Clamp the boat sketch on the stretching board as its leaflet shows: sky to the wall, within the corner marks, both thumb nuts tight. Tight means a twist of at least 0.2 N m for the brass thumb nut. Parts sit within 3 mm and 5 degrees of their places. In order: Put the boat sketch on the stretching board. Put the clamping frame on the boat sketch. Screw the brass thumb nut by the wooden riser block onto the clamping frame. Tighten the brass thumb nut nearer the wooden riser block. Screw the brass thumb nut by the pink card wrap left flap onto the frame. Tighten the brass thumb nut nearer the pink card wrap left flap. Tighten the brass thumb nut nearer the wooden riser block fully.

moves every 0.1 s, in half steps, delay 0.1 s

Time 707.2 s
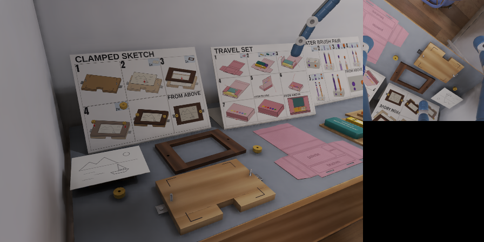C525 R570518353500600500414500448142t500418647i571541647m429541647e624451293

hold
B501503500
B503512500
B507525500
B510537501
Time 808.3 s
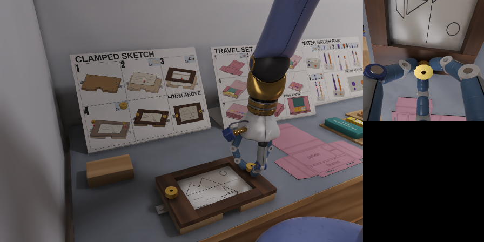C525 R542588368500600500506500600021t500482646i516509646m484508646e546460321

R500496500500616500500
R500496500501616501500
R501498501501616501500
R501496501500616500500
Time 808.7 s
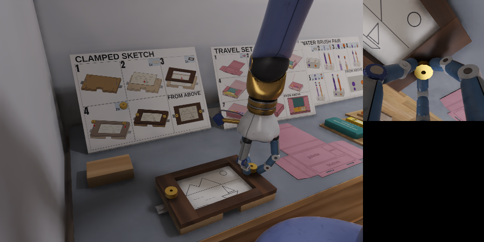C525 R542588368500600500578500562021t500482646i516509646m484508646e541461319

R500496500500616500500
R500496500500616500500
R500496500500616500500i482493491e457516484
R500496500500614500500
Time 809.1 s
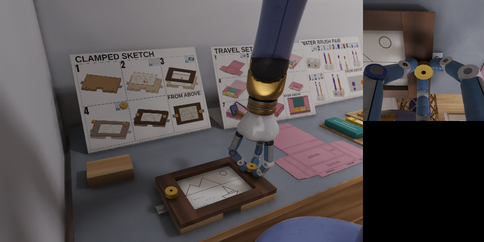C525 R542588368500600500599500483021t500482646i516509646m484508646e534463317

R500496500501614499500
R501496499501616499500
R501496499500616500500
R501496499501616501500
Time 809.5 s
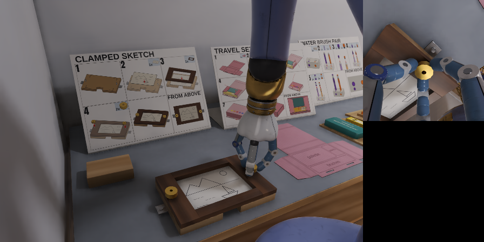C525 R542588369500600500554500416021t500482646i516510647m484508646e524467314

R501496499500604500500t500506497i490496495m510495495
R501496499500582500500t500499500i500500501m501500500
R500496500500552500500i501501500m499501500
R500496500500522500500t500499500i501501500m499501500
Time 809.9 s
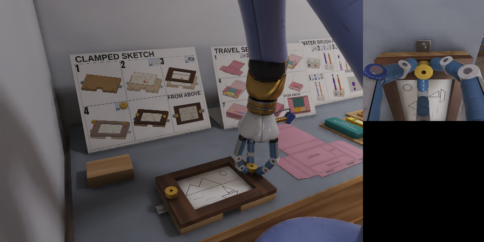C525 R542588369500600500483500401022t500481646i517510647m483509647e516473312

Rt500498500i501502499m499500499
R501500499500500500500i502502499m498501499
Rt500496500i504502500m496502500
hold
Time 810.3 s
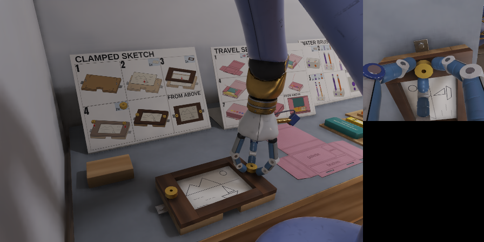C525 R542587369500600500474500404027t500479646i519511647m481510646e515473312

Rt500497500i502501500m498502500
R500500500500476500500
R500500500500434500500
R500500500500404500500
